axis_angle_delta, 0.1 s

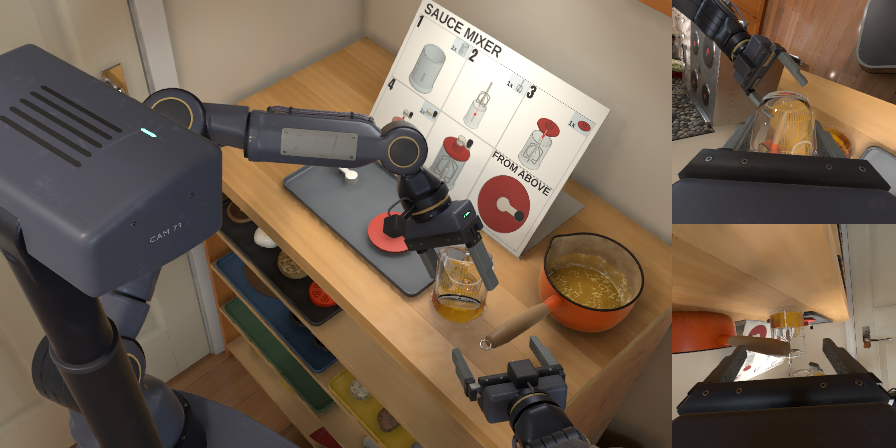R 438 -223 87, 68 63 -37, -68 74 0, 110. L 469 -145 169, -18 -65 -74, -1 75 -66, 76. Base. Camera -186 -328 1065, 55 34 -76, 53 -85 0

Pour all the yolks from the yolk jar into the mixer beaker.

right position: 0.0 0.0 0.0; rotation: -0.95 0.07 -0.30 0.1
left position: -0.8 -0.3 0.1; rotation: 0.37 -0.93 0.01 17.1; gripper: 6.6
base: 0.0 0.0 0.0
